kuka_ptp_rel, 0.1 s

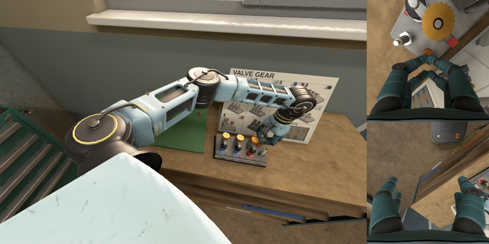R joints -5 135 23 118 -44 81 125, 376 -264 304, 0 0 -100, 0 100 0, 112, tips 19 -66 131, 19 66 131, -19 66 131, -19 -66 131. L joints 85 15 -94 60 -92 83 126, 573 82 69, 0 0 -100, 18 98 0, 0, tips 19 5 130, 19 -7 131, -19 -6 131, -19 6 131. Torso joints 687. Base. Head 51 50. Camera 102 59 563, 40 50 -77, 78 -63 0

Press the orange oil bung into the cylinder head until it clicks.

R: PTP_REL {A1 -0.14, A2 0.08, A3 0.05, A4 -0.10, A5 0.02, A6 -0.03, A7 -0.03}
L: PTP_REL {A1 -0.31, A2 0.06, A3 -0.12, A4 0.00, A5 -0.13, A6 -0.31, A7 -0.02}
